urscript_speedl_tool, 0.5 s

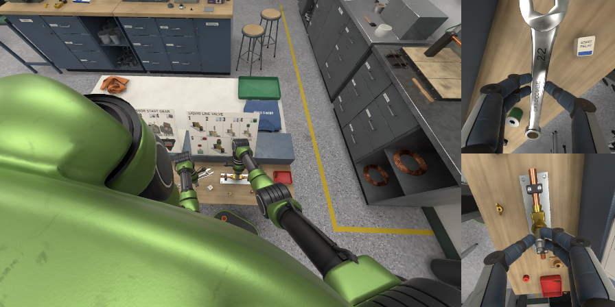R 44 910 321, -1 100 0, 7 0 100, 7, tips 0 -13 145, 12 11 146, -12 13 147. L -225 944 295, -8 99 14, 42 16 -89, 17, tips 0 17 145, 12 -17 146, -12 -16 146. Base. Head 29 63. Camera 1817, 0 89 45, 100 0 0

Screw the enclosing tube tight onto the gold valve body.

speedl(in_tool([0.001, 0.002, 0.002, 0.00, 0.00, 1.06]), a=5) # right
rq_move(255) # right
set_thumb([0.000, 0.008, -0.002]) # right
set_index([0.000, -0.005, 0.000]) # right
set_middle([0.000, -0.009, -0.003]) # right
speedl(in_tool([0.000, 0.000, 0.000, 0.00, 0.00, 0.00]), a=5) # left
rq_move(251) # left
set_thumb([0.000, 0.000, 0.000]) # left
set_index([0.000, 0.000, 0.000]) # left
set_middle([0.000, 0.000, 0.000]) # left
set_base([0.000, 0.000, 0.000])
set_head([0.00, 0.00])
